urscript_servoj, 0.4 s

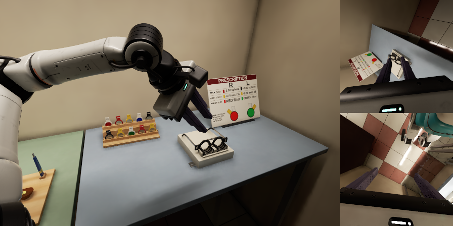R joints -13 134 44 104 138 -99 41, 346 -273 318, 0 0 -100, 0 100 0, 128. L joints 147 72 -120 126 -90 71 -28, 480 285 260, 64 -10 -76, -76 -17 -62, 32. Torso joints 355. Base. Head 46 26. Camera 134 66 476, 63 65 -43, 72 -70 0
servoj([-0.2219, 2.3362, 0.7665, 1.8184, 2.4122, -1.7237, 0.7097]) # right
rq_move(0) # right
servoj([2.5686, 1.2609, -2.0905, 2.1929, -1.5716, 1.2420, -0.4965]) # left
rq_move(191) # left
set_torso([0.355])
set_base([0.000, 0.000, 0.0000])
set_head([0.7990, 0.4457])

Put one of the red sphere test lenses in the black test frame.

servoj([-0.2218, 2.3372, 0.7665, 1.8184, 2.4118, -1.7237, 0.7098]) # right
servoj([2.5279, 1.4313, -2.1082, 2.2629, -1.8936, 1.3216, -0.0173]) # left
set_base([0.000, 0.000, -0.0003])
